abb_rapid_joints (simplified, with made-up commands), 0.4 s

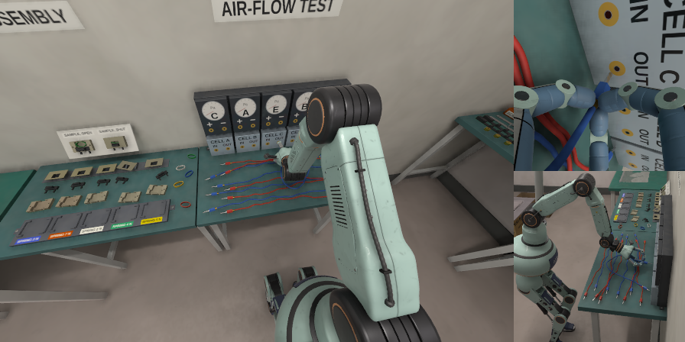R joints 1 44 115 7 -51 38, 620 -32 46, 88 -10 -46, 28 -67 69, 7, tips 0 -13 134, 7 4 132, -12 6 134. Torso joints 254. Base. Head -10 54. Camera 46 197 693, 58 -10 -81, -17 -98 0
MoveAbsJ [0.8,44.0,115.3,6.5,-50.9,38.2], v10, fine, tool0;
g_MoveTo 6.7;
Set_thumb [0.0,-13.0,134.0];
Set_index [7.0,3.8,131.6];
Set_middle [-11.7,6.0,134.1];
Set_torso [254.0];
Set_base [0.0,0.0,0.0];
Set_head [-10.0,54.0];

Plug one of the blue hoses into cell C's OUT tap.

MoveAbsJ [2.0,47.6,114.3,1.9,-59.6,39.5], v50, fine, tool0;
g_MoveTo 0.0;
Set_thumb [0.0,-5.0,128.5];
Set_index [0.0,-0.2,127.5];
Set_middle [-1.7,1.0,127.1];
Set_head [-10.1,53.9];
